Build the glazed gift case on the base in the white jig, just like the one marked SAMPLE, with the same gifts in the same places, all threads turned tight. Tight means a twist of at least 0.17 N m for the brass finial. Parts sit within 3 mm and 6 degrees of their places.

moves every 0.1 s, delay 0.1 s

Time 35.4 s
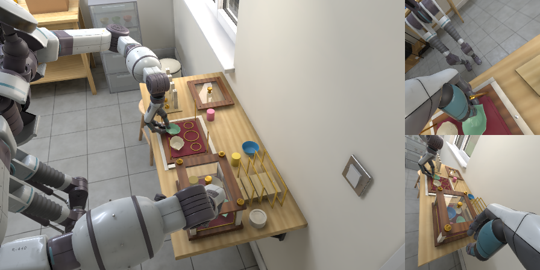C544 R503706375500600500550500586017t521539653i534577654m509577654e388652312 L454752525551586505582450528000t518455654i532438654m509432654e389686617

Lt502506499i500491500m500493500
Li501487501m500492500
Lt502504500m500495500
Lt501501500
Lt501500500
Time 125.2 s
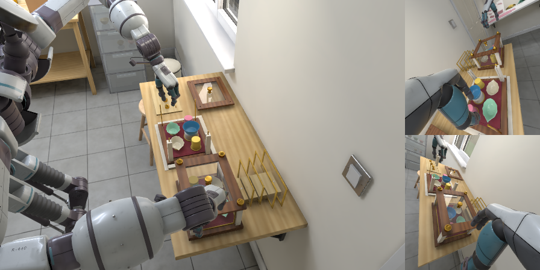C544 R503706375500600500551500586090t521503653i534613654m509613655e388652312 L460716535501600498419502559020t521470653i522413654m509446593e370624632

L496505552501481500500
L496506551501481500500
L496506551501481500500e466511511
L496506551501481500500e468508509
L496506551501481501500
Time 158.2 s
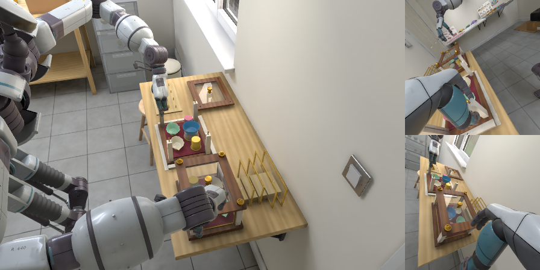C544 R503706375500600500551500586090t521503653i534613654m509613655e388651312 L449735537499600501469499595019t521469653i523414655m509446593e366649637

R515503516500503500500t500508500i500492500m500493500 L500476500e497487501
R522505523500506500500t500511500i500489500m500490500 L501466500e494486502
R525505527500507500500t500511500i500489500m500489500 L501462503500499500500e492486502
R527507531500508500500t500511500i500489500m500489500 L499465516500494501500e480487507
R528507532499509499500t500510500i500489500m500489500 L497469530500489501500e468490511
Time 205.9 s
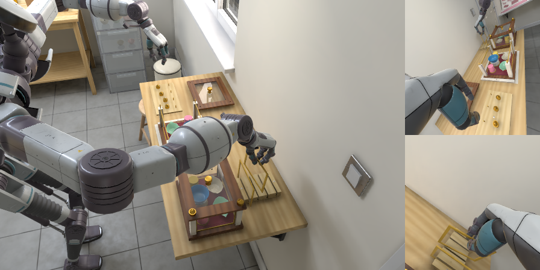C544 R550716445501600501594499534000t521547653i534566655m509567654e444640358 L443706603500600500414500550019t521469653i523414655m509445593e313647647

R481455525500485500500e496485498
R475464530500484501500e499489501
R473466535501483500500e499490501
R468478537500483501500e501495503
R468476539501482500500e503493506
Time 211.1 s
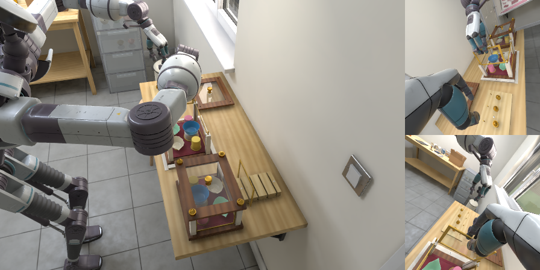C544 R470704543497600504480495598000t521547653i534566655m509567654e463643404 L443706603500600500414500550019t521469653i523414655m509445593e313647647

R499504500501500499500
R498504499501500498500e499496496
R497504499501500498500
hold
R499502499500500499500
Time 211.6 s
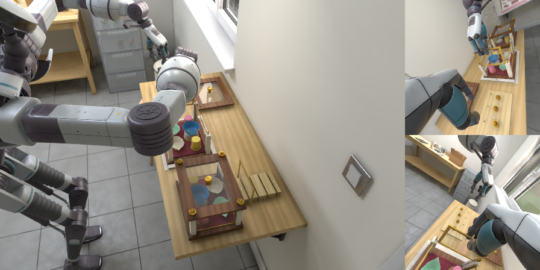C544 R470706542499600505480495598000t521547653i534566655m509567654e463643404 L443706603500600500414500550019t521469653i523414655m509445593e313647647

hold
Rt502509498m499497499
hold
hold
R499508500
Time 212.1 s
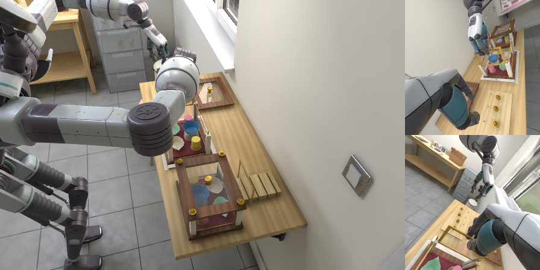C544 R470707542500600505480495598000t522547653i534566655m509568655e463643403 L443706603500600500414500550019t521469653i523414655m509445593e313647647

R499517500500500499500
R499525500
R500528500e501512502
R499531500e501513503
R500530500e501514504
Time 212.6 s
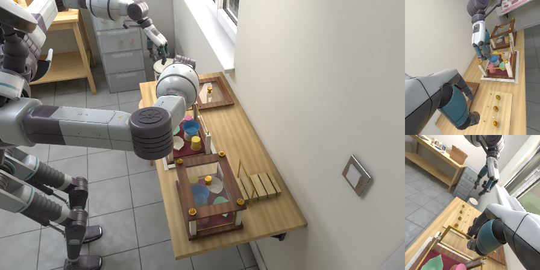C544 R469716542501600505480495598000t522548653i534566655m509568655e463648404 L443706603500600500414500550019t521469653i523414655m509445593e313647647

R500528500e500515501
R500525499e500514502
R500517499e500509502
R500512500e500506501
R500507500
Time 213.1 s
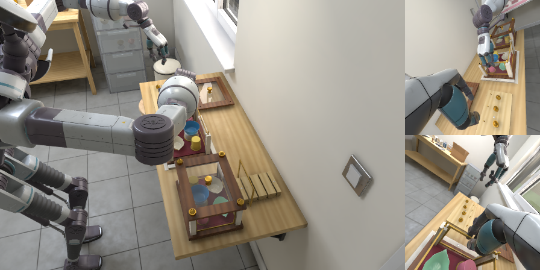C544 R469730542501600505480495598000t522548653i534566655m508568655e464655405 L443706603500600500414500550019t521469653i523414655m509445593e313647647

R499507500
hold
hold
hold
Rt501506498i499496499m500497499
Rt500502500i500499500m500499500
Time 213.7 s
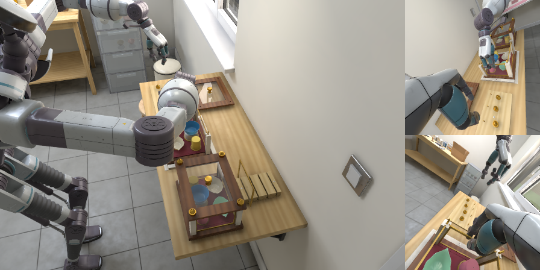C544 R469733542501600505480495598000t521547653i534566655m509568655e464656405 L443706603500600500414500550019t521469653i523414655m509445593e313647646

Rt500499500i500501500m500501500
hold
Rt500499500m500501500
Ri500501500m500501500
Rt500497500i500503500m500503500
Rt500493500i500509500m500507500
Ri500509500m500507500
hold
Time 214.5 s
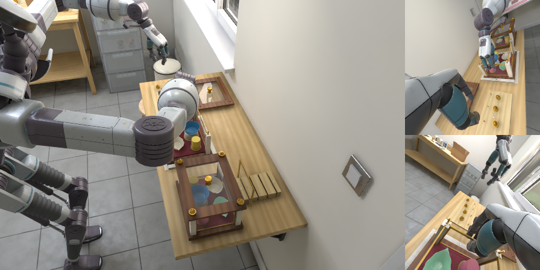C544 R469733542501600505480495598007t521543654i534570655m509572655e464656405 L443706603500600500414500550019t521469653i523414655m509445593e313647647

hold
hold
hold
hold
R500488500t500501500i499499500m500499500
R502475498
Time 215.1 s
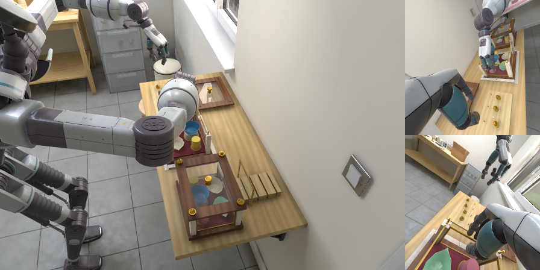C544 R469733542501600505480495598018t521539654i534577655m509577655e464656405 L443706603500600500414500550019t521469653i523414655m509445593e313647647

R509470489500504500500e498480487
R517475477499508500500e496479477
R525481466499512500500e493482467
R529488458499515501500e490486461
R532490456500517501500e488486461
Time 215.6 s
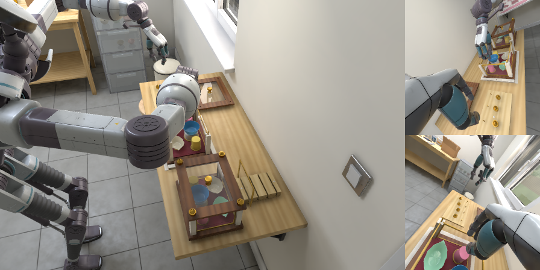C544 R477720531502600504494496600016t521540654i533576655m509576655e462648396 L443706603500600500414500550019t521469653i523414655m509445593e312647647

R532492456500517501500e487487463
R532494457499518500500
R531495457499519500500
R531495457499520500500e486490470
R532495456499520500500e486489473
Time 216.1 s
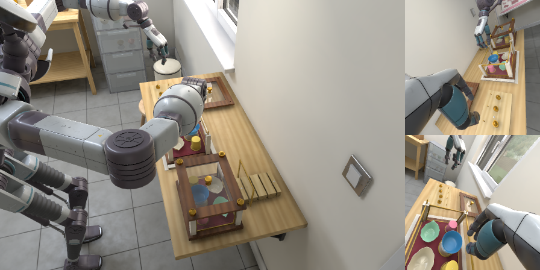C544 R494716507502600503528496596016t521540654i533576655m509576655e454642376 L443706603500600500414500550019t521469653i523414655m509445593e312647646

R532496456499520500500e486493474
R532497456499521500500e487496477
R532499456499521501500e487497478
R532498457499520500500e488497481
R532500457499520500500e489499483
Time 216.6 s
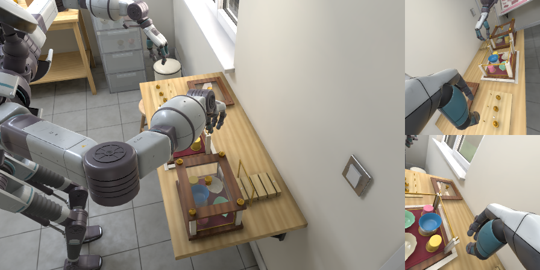C544 R511714483501600502562498579016t521540654i533576655m509576655e447638362 L443706603500600500414500550019t521469653i523414655m509445593e312647647

R532502456499520500500e490500485
R532503456499520500500e491499487
R532504457499519500500
R532506457499518500500
R531509457499518500500
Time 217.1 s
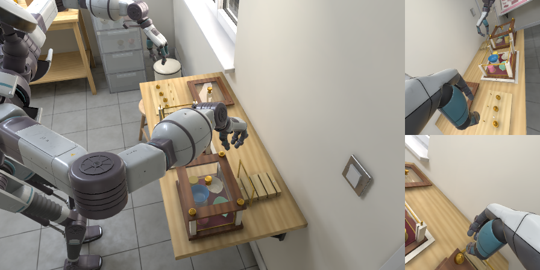C544 R528716460500600501586499551016t521540654i533576655m509576655e441639354 L443706603500600500414500550019t521469653i523414655m509445593e313647647

R530514459499516500500e497506495
R527520463499514500500e500506499
R519522475499511500500e502505502
R510521487499508499500
R503513496
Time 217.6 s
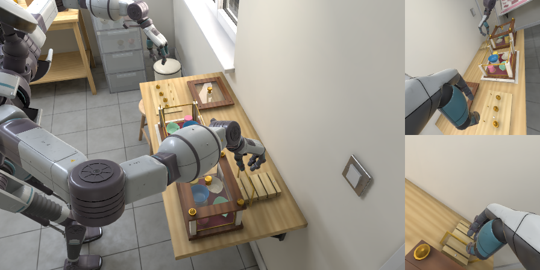C544 R541725441499600501596501527016t521540654i533576655m509576655e440642351 L443706603500600500414500550019t521469653i523414655m509445593e313647647

hold
hold
R500500501500500500500
hold
hold
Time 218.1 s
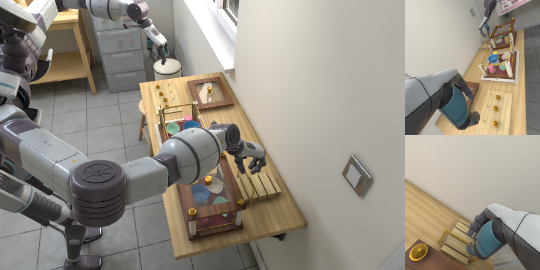C544 R542727441500600500597500525016t521540654i533576655m509576655e440643352 L443706603500600500414500550019t521469653i523414655m509445593e313647647

hold
hold
R500509500
R500518500
R500522500
R500518500
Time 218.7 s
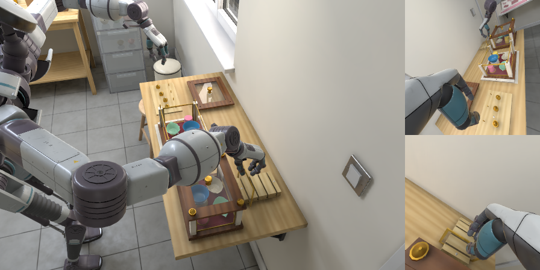C544 R542731441500600500597500525016t521540654i533576655m509576655e441645352 L443706603500600500414500550019t521469653i523414655m509445593e313647647

R500510500
hold
hold
hold
R500501499t500503500i500497500m500498500
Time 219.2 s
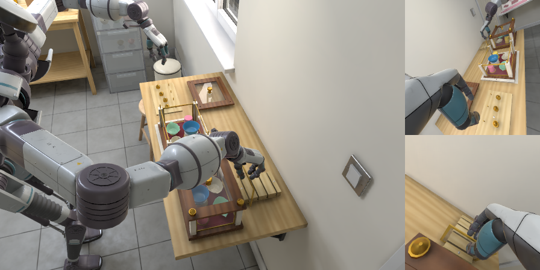C544 R542736441500600500597500525016t521540654i533576655m509576655e442647353 L443706603500600500414500550019t521469653i523414655m509445593e313647647

Rt500506500i500494500m500494500
Rt500506500i500493500
Rt500506499i500493499m500494499
Rt500506499i500493499m500494499
Rt500505500m500495500
